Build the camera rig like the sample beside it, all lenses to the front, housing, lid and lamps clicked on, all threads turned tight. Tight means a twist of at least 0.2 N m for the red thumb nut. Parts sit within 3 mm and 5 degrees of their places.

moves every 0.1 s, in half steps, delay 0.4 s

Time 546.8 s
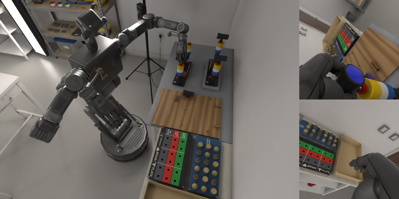C553 R448670357500600500584500447096t515488623i521606624m504606625r487607622l472604602e374673343 L548718507524596483537508592011t513468623i521440625m507443624r489456556l478459551e489682584

hold
L497496501500498500500
L496496500501494498500
L496496498501492498500
L496498498502492501500
hold
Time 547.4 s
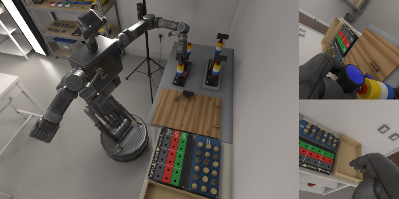C553 R448670357500600500584500447096t515488623i521606624m504606625r487607622l472604602e374673343 L548718507523596483538507592011t513468623i521440625m506443624r489456556l478459551e490683584

L497496501500498500500
hold
hold
L496504500
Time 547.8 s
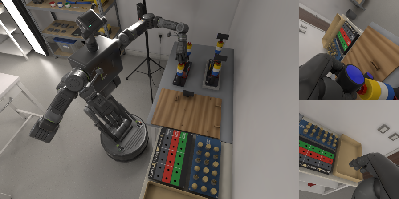C553 R448670357500600500585500447096t515488623i521606624m504606625r487607622l472604602e374673343 L548718507524596485534506594011t513468623i521440625m506443624r489456556l478459551e489682584

L496510498501500498500
L498512499
L497514501t503466485
L497520501
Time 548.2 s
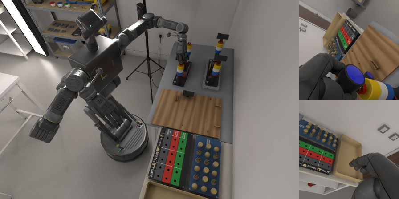C553 R448670357500600500585500447096t515488623i521606624m504606625r487607622l472604602e374673343 L548718507525596485533506594011t513468623i521440625m506443624r489456556l478459551e488681585

L497524501501500503500
L497528501
L497532501t507462481i499520491
hold
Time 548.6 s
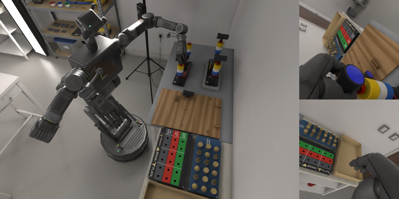C553 R448670357500600500585500447096t515488623i521606624m504606625r487607622l472604602e374673343 L548720507526595485533506594011t513468623i521440625m506443624r489456556l478459551e488681585

hold
hold
L496522503
L496510503
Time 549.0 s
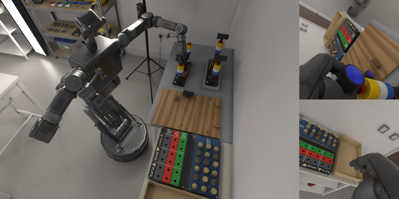C553 R447670357500600500585500447096t515488623i521606624m504606625r487607622l472604602e374673343 L548720507527595484533506594010t513468623i522441625m506444624r489456556l478459551e488681585

L497500501
L497492501
L496490503
hold
hold
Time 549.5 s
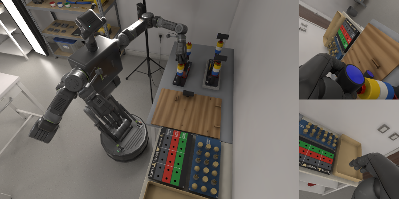C553 R448670357500600500584500446096t515488623i521606624m504606625r487607622l472604602e374673343 L548720507527595485533506594010t513468623i523441625m506443624r489456556l478459551e488681585

L496494500t503480493i498511496m499508496
L496498500t499500500i500501500m500501500
Lt500501500i500499500m500499500
Lt500501500i500499500m500499500
Lt500501499i500498499m500498499
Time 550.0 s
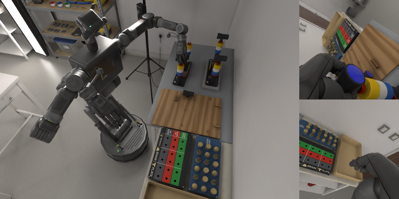C553 R448670357500600500584500447096t515488623i521606624m504606625r487607622l472604602e374673343 L548720507526596485533505594011t514467623i523440625m506443624r489456556l478459551e488681585

Lt500501499i500498499m500498499
Lt501508500i500491500m500488499r500501502l500501503
L499498502t501513502i500486501m500481500r501503505
Lt501514502i500486501m500480500r501503509l501502506
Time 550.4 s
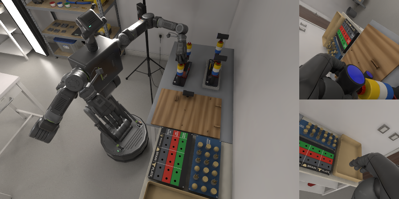C553 R448670357500600500585500447096t515488623i521606624m504606625r487607622l472604602e374673343 L548720507525596485533506594016t513470623i523438625m506441625r489456556l478459551e488681585

Lt501508500m500490500r500501508l501501504
Lt501503500m500498501r500500508
Lr500500507l500500502
Lr500500507
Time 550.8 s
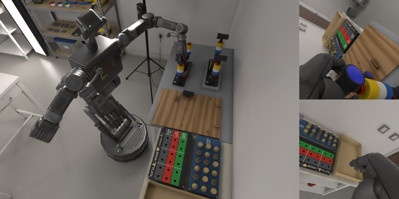C553 R448670357500600500585500447096t515488623i521606624m504606625r487607622l472604602e374673343 L548719507525596485533506594039t514480624i523427625m506425625r490459559l478460553e488681585

Lm500501500l500500502
L500502496
L500484496
L500460496t500503500i500497500m500498500
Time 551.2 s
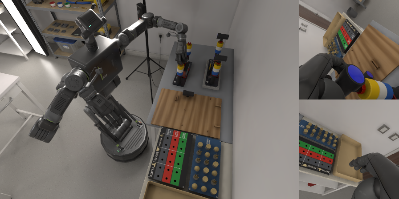C553 R448670357500600500585500447096t515488623i521606624m504606625r487607622l472604602e374673343 L547719508526595485533506594050t515485624i523421626m506420626r490460566l478461558e488681585

L500430496502498501500m500497500r500500498
L500416496502494501500r500500496
L502424492500482500500r500500496
L505444485500470500500
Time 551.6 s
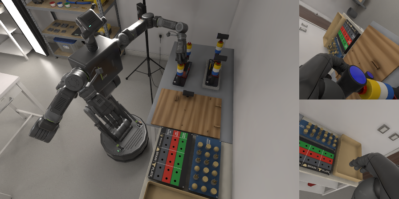C553 R448670357500600500584500447096t515488623i521606624m504606625r487607622l472604602e374673343 L547717508525596485533506594050t515486624i523421626m506420626r490460571l478461559e488681585

L509468478501456498500
L511488474501448498500r500500499
L511502474500442500500
L512508472502442501500
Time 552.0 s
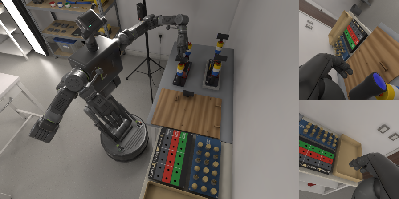C553 R448670357500600500584500446096t515488623i521606624m504606625r487607622l472604602e374673343 L548701506526596488524506597055t515488624i523418626m506418626r490460567l478461559e491683582

L513510473502444501500e518508487
L513510473500444500500e523510480
L513510473500442500500e529516474
L512512472500442500500e541522458
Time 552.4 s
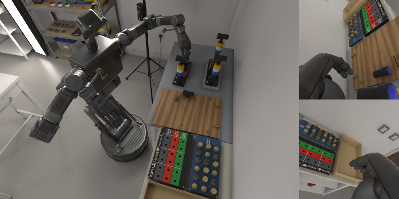C553 R448670357500600500585500447096t515488623i521606624m504606625r487607622l472604602e374673343 L551700502529596499487505599055t515488624i523418626m506418626r490460566l478461559e492683582

L513510473500442500500e545522451
L515510474500442500500e548522439
L515508474500442500500e549520433
L513508473500442500500e547516432
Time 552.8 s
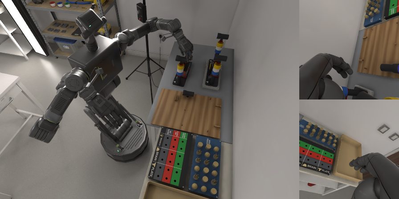C553 R448670357500600500584500446096t515488623i521606624m504606625r487607622l472604602e374673343 L553702497526596511448504586055t515488624i523418626m506418626r490460566l478461559e497685578

L512510475502444501500
L514508476502442501500
L514510476502442501500
L514510476500442500500e532498427
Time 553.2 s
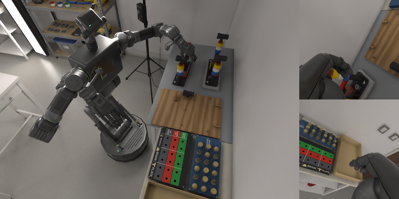C553 R448670357500600500584500446096t515488623i521606624m504606625r487607622l472604602e374672343 L556705492519596521418504557055t515488624i523418626m506418626r490460566l478461559e506690566

L514512476499444502500e526478439
L514512476499444502500e523444444
Re500502500 L513518478500444500500e517424453
Re500500500 L512524479500444500500e513428451
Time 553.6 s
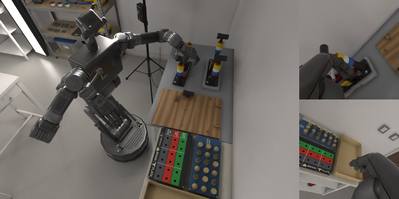C553 R448670357500600500585500447096t515488623i521606624m504606625r487607622l472604602e374673343 L559707486508596527402503519055t515488624i523418626m506418626r490460566l478461559e515693550

L512536481500446500500e510448445
L513544482500450500500e509468442
L512556484500452500500e507494445
L511560483498454499500e506508443
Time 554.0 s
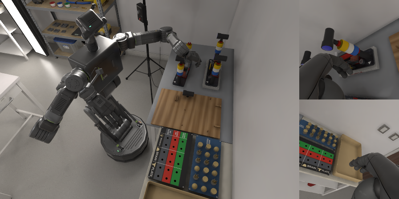C553 R448670357500600500584500447096t515488623i521606624m504606625r487607622l472604602e374673343 L562711481496596528403502478055t515488624i523418626m506418626r490460566l478461559e520683539

L510568485497454501500e505514440
L510568485499454502500e501516440
L510564485500456500500e501510436
Re500498500 L510568485500456500500e497512434
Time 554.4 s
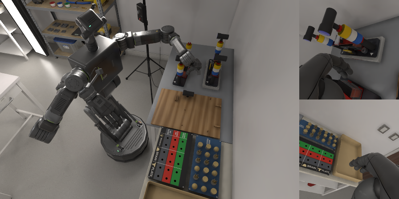C553 R448670356500600500584500447096t515488623i521606624m504606625r487607622l472604602e374673342 L564721477486596524417501444055t515488624i523418626m506418626r490460566l478461559e522676527

L510568485498456499500e493522432
L509568487498456499500e491538428
L505570489498460499500e486548433
L502568492498466499500e484550438
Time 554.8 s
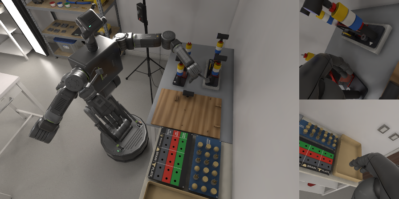C553 R448670357500600500585500447096t515488623i521606624m504606625r487607622l472604602e374673343 L567735473478596518440501420055t515488624i523418626m506418626r490460566l478461559e522679514

L495570497500478500500
L487560503500490500500
L491532505
hold
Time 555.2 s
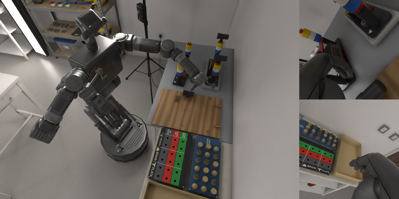C553 R448670356500600500585500447096t515488623i521606624m504606625r487607622l472604602e374673343 L568750470474596509467500406055t515488624i523418626m506418626r490460566l478461559e520685500

hold
hold
hold
hold
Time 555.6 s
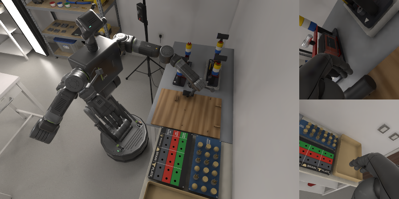C553 R448670356500600500585500447096t515488623i521606624m504606625r487607622l472604602e375673342 L567761469473596507474500403055t515488624i523418626m506418626r490460566l478461559e518693495

L498498504
L499498506
hold
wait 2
L496510503
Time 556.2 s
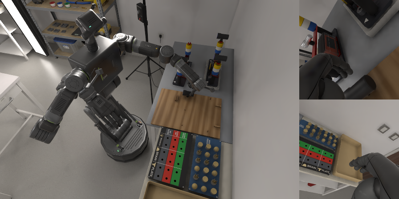C553 R448670356500600500584500447096t515488623i521606624m504606625r487607622l472604602e375673342 L567761469473596507474500404055t515488624i523418626m506418626r490460566l478461559e518693495

L491522505
L487534505
L486540506
L486544506
L488538505
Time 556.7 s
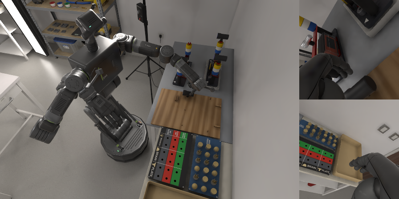C553 R448670356500600500585500447096t515488623i521606624m504606625r487607622l472604602e375673342 L567761470473596507474500404055t515488624i523418626m506418626r490460566l478461559e518694495

L491530505
L494520504
L494510504
hold
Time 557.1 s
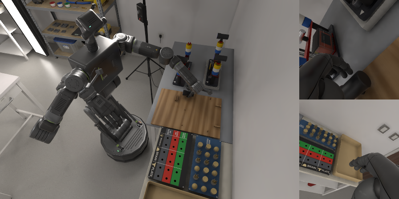C553 R448670356500600500585500447096t515488623i521606624m504606625r487607622l472604602e375673342 L564770470473596507474500404055t515488624i523418626m506418626r490460566l478461559e518698496

hold
hold
Lt500495500i500505500m500505500
hold
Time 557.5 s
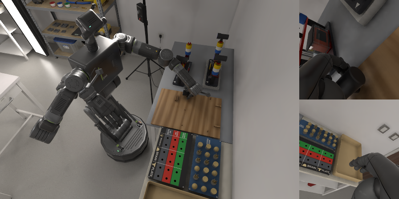C553 R448670356500600500585500447096t515488623i521606624m504606625r487607622l472604602e375673342 L563775471473596507473500404055t515488624i523418626m506418626r490460566l478461559e517701496

Lt500495500i500505500m500505500
L499500502t500496500i500505500m500506500
Lt500496500i500505500m500505500
Lt500496500i500506500m500506500
Lt500496500i500506500m500506500
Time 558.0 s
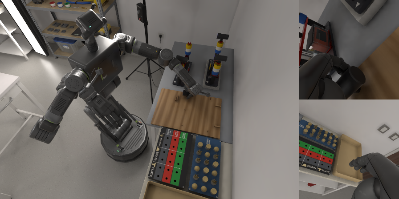C553 R448670356500600500585500447096t515488623i521606624m504606625r487607622l472604602e375673342 L563775471473596507474500404048t515485624i523422626m506421626r490460566l478461559e517701496

Lt500496500i500506500m500506500
Lt499496500i500506500m500506500
Lt499495500i500506500m500506500
Lt500495500i500506500m500506500
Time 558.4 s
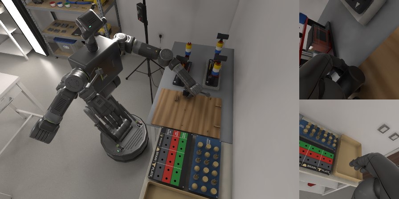C553 R448670356500600500585500447096t515488623i521606624m504606625r487607622l472604602e375673342 L563775471473596507474500404037t515480625i523428626m506428626r490460566l478461559e517701496

Lt500495500i500506500m500506500
Lt500495500m500506500
L499498502t501492498i500505498m500504498
Lt503476492i498512495m499510494r500500498l501500498
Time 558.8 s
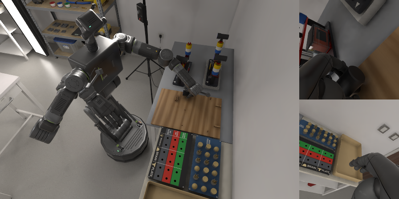C553 R448670356500600500584500447096t515488623i521606624m504606625r487607622l472604602e375673343 L563775471473596507474500404025t515475625i523436626m506436626r490460566l478461559e517701496

Lt505463483i497518492m499516490r500500497
Lt505461481i497519492m499518490l501500497
Li497520492m498519490r500500497
L501496503t504463482r500500497l500500498
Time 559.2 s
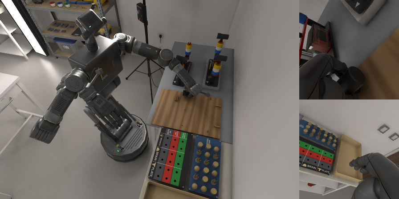C553 R448670356500600500585500447096t515488623i521606624m504606625r487607622l472604602e375673343 L563775471473596507474500404017t515472625i524440626m507440626r490460566l478461559e517701496

Li493518492m494520489l500500498
Lt505462481i492516493r500500497l500499498
hold
Lt507463482i497520492r500499497l500499498
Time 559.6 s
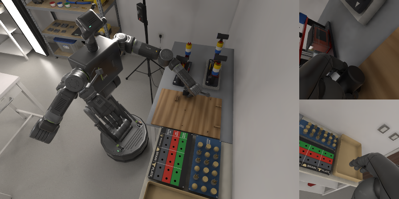C553 R448670356500600500585500447096t515488623i521606624m504606625r487607622l472604602e375673343 L563775471473596507474500404012t516469623i527443624m511441625r490460562l479461556e517701496

hold
hold
Lr499499498l500499498
hold
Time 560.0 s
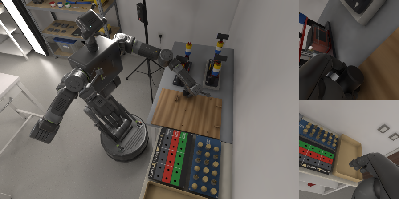C553 R448670356500600500584500447096t515488623i521606624m504606625r487607622l472604602e375673343 L563775471473596507474500404012t514468623i524442625m508441625r490459559l479460554e517701496

hold
hold
hold
hold
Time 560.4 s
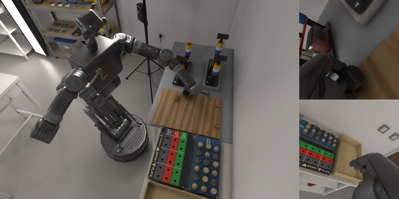C553 R448670356500600500584500447096t515488623i521606624m504606625r487607622l472604602e375673342 L563775471473596507474500404012t515468623i524441625m508441625r490458556l478459551e517701496

hold
L499486502
L498466504
L499442502e511462519
L499422502e513450524
L499402502e513442524
L498390504500500500500e513434520
L499382506e508422520
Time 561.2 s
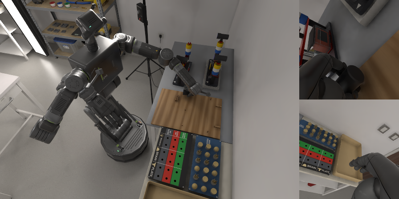C553 R448670356500600500585500447096t515488623i521606624m504606625r487607622l472604602e375673342 L563772471473596507474500404012t515468623i524441625m508441625r490458556l478458551e518700497

Re502502501 L500382513e505410518
L501386525e497404519
L502386537e492406530
L502390546500502500500e491418536
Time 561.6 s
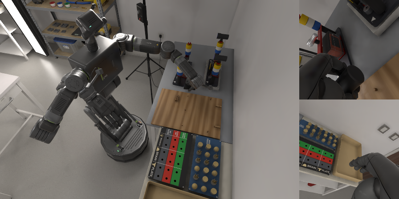C553 R448670357500600500585500447096t515488623i521606624m504606625r487607622l472604602e375673343 L563753471474596507473500404012t515468623i524441625m508441625r490458556l478458551e521688502

L505396554m497521488r500499500e487426540
L505398563e483430543
L505400567e479432543
L507410572500502500500t507464482m500519489e478438545
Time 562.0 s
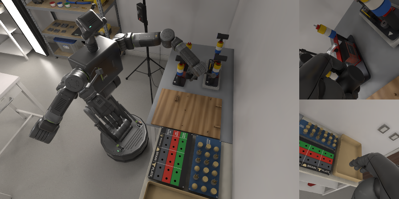C553 R448670356500600500585500447096t515488623i521606624m504606625r487607622l472604602e374673343 L563730475474596507474500404012t515468623i524441625m508441625r490458556l478458551e521668508

L508420584500504500500e476446553
L507440595e478464563
L508458606502502501500e480480573
L509476612502504501500e484500581
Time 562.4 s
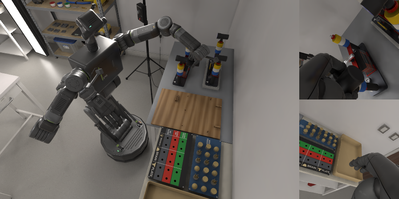C553 R448670357500600500584500447096t515488623i521606624m504606625r487607622l472604602e374673343 L565709487474596507473500404012t515468623i523441625m504442625r490457556l478458551e517653517

L511488617e483508583
L509496616500504500500e481512580
L509498614e479514574
L509504614500502500500
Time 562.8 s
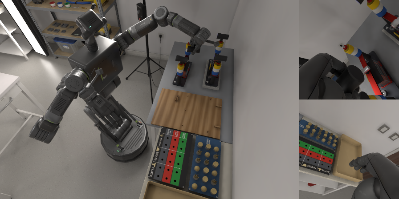C553 R448670357500600500585500447096t515488623i521606624m504606625r487607622l472604602e374673343 L566696506474596508471500404012t516468623i523441625m505442625r490457556l478458551e512645531

L509510614500504500500e481536571
L508518611t505464483i497520491e482548569
L508528611503502499500e482554564
L508536602503502499500e484556555
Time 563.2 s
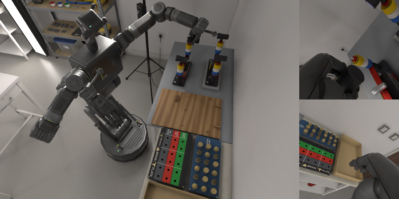C553 R448670357500600500585500447096t515488623i521606624m504606625r487607622l472604602e374673343 L569695531474596508468499405012t516468623i523441625m505442625r490457556l478458551e508647548

L508544593e483560547
L506546570501502498500
L502548541
L499534515
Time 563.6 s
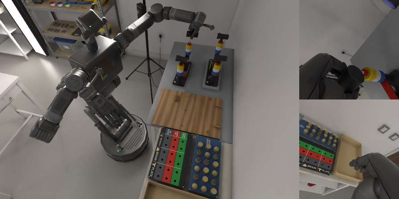C553 R448670357500600500585500447096t515488623i521606624m504606625r487607622l472604602e374673343 L571699554474596509466499406011t515468623i523442624m505442625r490457556l478458551e505656562

L497514501
hold
hold
hold
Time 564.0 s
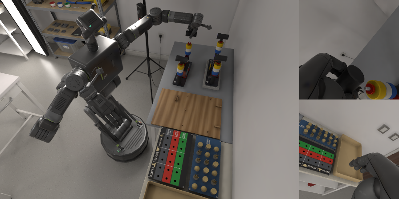C553 R448670357500600500585500447096t515488623i521606624m504606625r487607622l472604602e374673343 L573710570474596509465500406011t515468623i524442624m505442625r490457556l478458551e502666570

hold
hold
L498496495
L496496494
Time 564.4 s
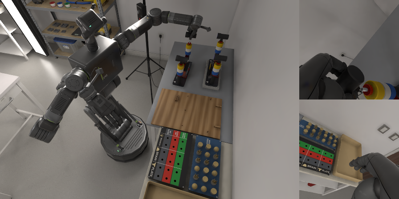C553 R448670357500600500584500447096t515488623i521606624m504606625r487607622l472604602e374673343 L573712571474596510465500406011t515468623i524442624m505442625r490457556l478458551e502667570

hold
hold
hold
L496502498502504501500
L496510496506508501500
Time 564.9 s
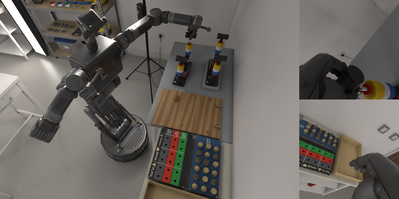C553 R448670357500600500585500447096t515488623i521606624m504606625r487607622l472604602e374673343 L572712570474596510465500406011t515468623i524442624m505442625r490457556l478458551e502667570

L496514496
L496516498t505464483m499520488
L498514499500502500500
L498512499e501512503
Le501514503
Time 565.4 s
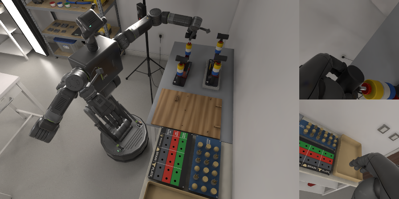C553 R448670357500600500585500447096t515488623i521606624m504606625r487607622l472604602e374673343 L572714570474596513462502408011t515468623i524442624m505442625r490457556l478458551e502667571

hold
hold
hold
hold
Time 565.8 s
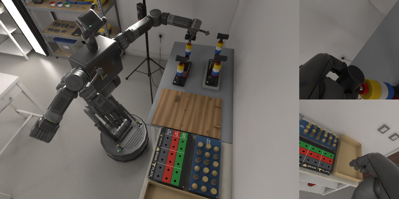C553 R448670357500600500585500447096t515488623i521606624m504606625r487607622l472604602e374673343 L572717570474596514461503408012t515468623i524442624m508441625r490457556l478458551e501669571

hold
hold
L498494495
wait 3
L497496496500498500500
L497496496499494502500
L497496496498494504500
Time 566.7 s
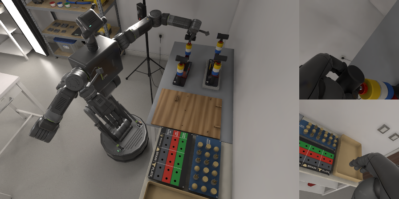C553 R448670357500600500585500447096t515488623i521606624m504606625r487607622l472604602e374673343 L572717570474596514461503408012t515468623i524442624m508441625r490457556l478458551e502670572

L497496496499494502500
L497496496
hold
Li496519493m497521487
L497496496499500502500
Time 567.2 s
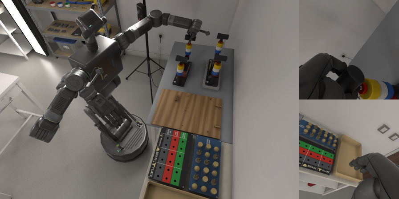C553 R448670357500600500584500447096t515488623i521606624m504606625r487607622l472604602e374673343 L572717570473595512463502407012t516468623i524442624m508441625r490457556l478458551e502670571

hold
hold
L495498497t505465484i496520491
L495502497499500502500
